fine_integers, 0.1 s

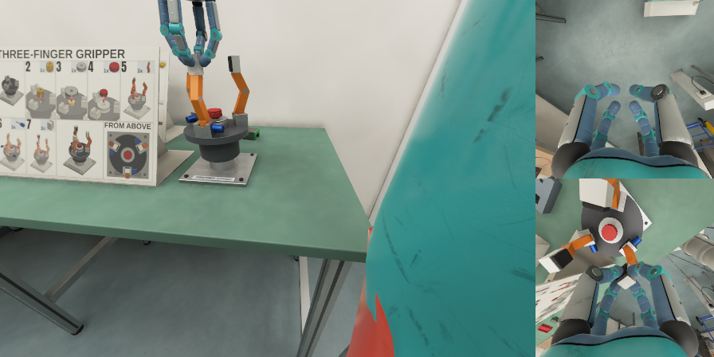R 448 -290 243, 7 3 -100, -50 87 0, 14, tips 0 -12 123, 14 0 122, 0 15 123, -13 0 123. L 448 395 240, -1 4 -100, -73 -68 -2, 23, tips 0 18 123, 18 0 123, 0 -18 123, -18 0 123. Base. Head -53 33. Camera 129 -71 239, 50 -67 -54, -80 -60 0
44816,-29003,24283,-7904,29655,241,1380,0,-1225,12297,1425,0,12242,0,1495,12270,-1315,0,12271,44805,39534,23973,-28500,12340,360,2263,0,1776,12290,1793,0,12289,0,-1827,12312,-1804,0,12328,0,0,0,-9280,5760

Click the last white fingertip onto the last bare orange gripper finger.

44833,-29060,24494,-7914,29679,279,0,0,467,11276,-882,0,10761,0,-911,10772,986,0,10785,44852,39506,23995,-28499,12339,373,2331,0,1829,12291,1851,0,12289,0,-1836,12308,-1806,0,12333,0,1,-4,-9266,5760
